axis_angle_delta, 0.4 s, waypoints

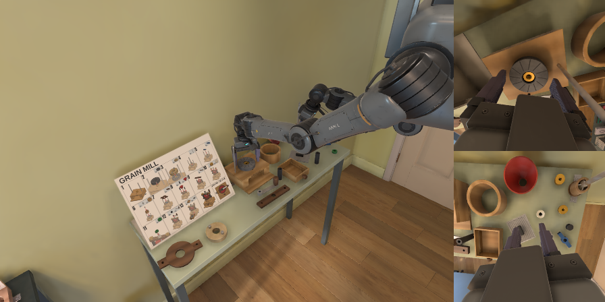R 436 -271 143, 32 -2 -95, -6 -100 0, 40. L 587 18 93, 0 0 -100, -74 -67 0, 94. Base. Camera 52 892 908, 48 -65 -59, -84 -54 -9

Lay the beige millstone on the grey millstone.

right position: 0.0 0.0 0.0
left position: -5.9 3.3 1.0; rotation: -0.04 -0.15 0.99 3.8
base: 0.0 0.0 0.0
